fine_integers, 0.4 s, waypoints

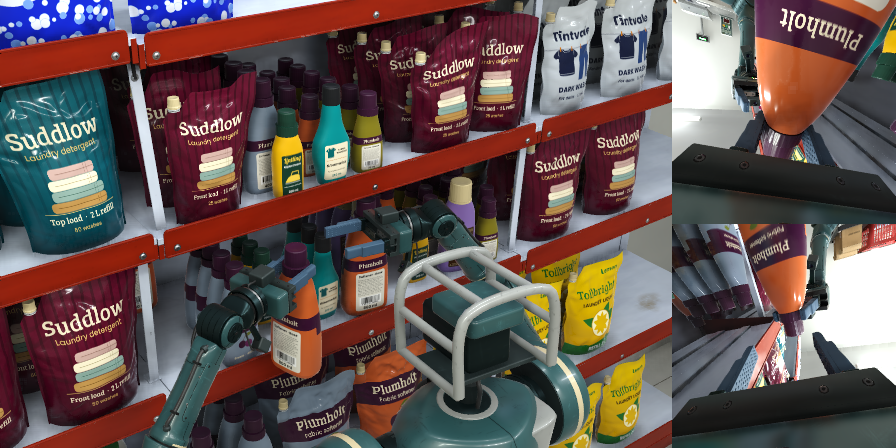R 368 24 1307, 14 99 0, -99 14 0, 77. L 364 123 1288, 35 -93 5, 94 35 0, 49. Base. Camera -830 854 2121, 73 -50 -47, -56 -83 0
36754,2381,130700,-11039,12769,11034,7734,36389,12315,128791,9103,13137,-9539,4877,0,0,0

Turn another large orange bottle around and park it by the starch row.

35647,761,131396,-11950,12182,11963,7734,35660,7068,128709,11450,11792,-12031,3890,4,-6,0
